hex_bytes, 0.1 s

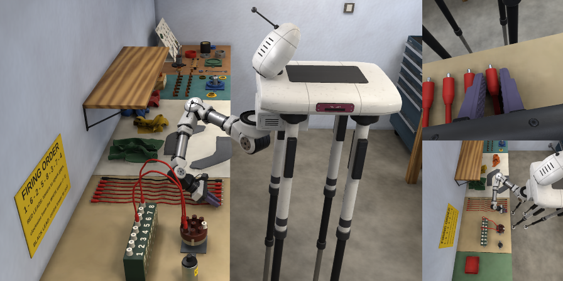R 22 1187 1553, 77 64 -4, -4 -1 -100, 20. Base. Camera 1202, 0 49 87, 100 0 0

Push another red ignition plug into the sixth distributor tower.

800800800800800800FF8800800800
